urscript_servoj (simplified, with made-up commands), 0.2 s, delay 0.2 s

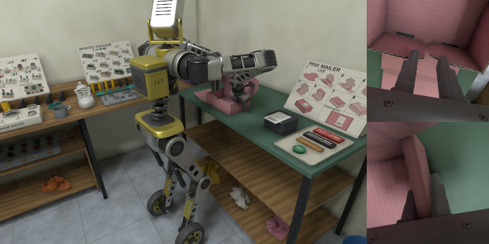R joints 92 24 -124 100 59 -56 96, 478 -106 18, 37 -3 -93, -7 -100 0, 9. L joints 94 31 -111 92 93 -70 -34, 467 132 79, 0 -1 -100, -100 7 0, 26. Torso joints 417. Base. Camera -533 -935 642, 49 72 -48, 81 -59 -6
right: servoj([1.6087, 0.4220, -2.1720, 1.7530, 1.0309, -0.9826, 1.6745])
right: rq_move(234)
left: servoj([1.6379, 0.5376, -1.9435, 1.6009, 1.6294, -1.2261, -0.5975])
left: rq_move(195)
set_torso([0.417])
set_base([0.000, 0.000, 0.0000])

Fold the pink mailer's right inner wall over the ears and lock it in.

right: servoj([1.5993, 0.4209, -2.1742, 1.7759, 0.9619, -0.9993, 1.7350])
right: rq_move(199)
left: servoj([1.6197, 0.5373, -1.9527, 1.5926, 1.6164, -1.2076, -0.6012])
left: rq_move(179)
set_base([0.000, 0.000, -0.0004])
